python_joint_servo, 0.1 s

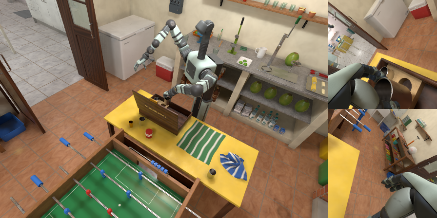R joints 156 28 16 117 28 -2 -18, 519 -248 318, 0 0 -100, 100 0 0, 81, tips 13 -10 103, 18 89 104, 3 90 105, -11 90 102. L joints 112 38 48 133 22 13 -81, 354 53 160, 0 0 -100, -32 95 0, 42, tips 13 -10 105, 21 -64 105, 4 -66 105, -8 -36 47. Torso joints 808. Base. Camera 933 1158 1281, -32 -63 -71, -92 37 8
right.servo_j([2.718, 0.494, 0.282, 2.035, 0.482, -0.027, -0.321])
right.gripper.move(0.081)
right.move_thumb(0.013, -0.010, 0.103)
right.move_index(0.018, 0.089, 0.104)
right.move_middle(0.003, 0.090, 0.105)
right.move_ring(-0.011, 0.090, 0.102)
left.servo_j([1.953, 0.671, 0.846, 2.315, 0.383, 0.223, -1.411])
left.gripper.move(0.042)
left.move_thumb(0.013, -0.010, 0.105)
left.move_index(0.021, -0.064, 0.105)
left.move_middle(0.004, -0.066, 0.105)
left.move_ring(-0.008, -0.036, 0.047)
torso.move(0.808)
base.move(0.000, 0.000, 0.000)

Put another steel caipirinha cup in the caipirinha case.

right.servo_j([2.718, 0.494, 0.283, 2.036, 0.482, -0.027, -0.319])
left.servo_j([1.881, 0.520, 0.898, 2.208, 0.358, 0.183, -1.454])
left.gripper.move(0.027)
left.move_thumb(0.014, -0.035, 0.100)
left.move_index(0.019, -0.053, 0.103)
left.move_middle(0.004, -0.054, 0.102)
